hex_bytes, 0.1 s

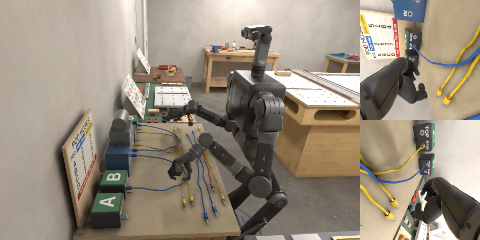R -21 702 1454, -13 71 69, -98 -2 -17, 13, tips 18 28 106, 17 67 107, 7 44 74, -10 40 66, -22 39 60. L 29 705 830, -7 72 -69, 100 1 -8, 13, tips 17 -27 106, 17 -67 108, 6 -43 74, -10 -40 66, -21 -39 59. Base. Camera 784, 2 43 90, 100 -5 0

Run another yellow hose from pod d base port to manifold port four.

8607B885D87580B860DFB8008008008008008008008008008008008008008008007E485E8D379C80779EDD2800800800800800800800800800800800800800800800800800800
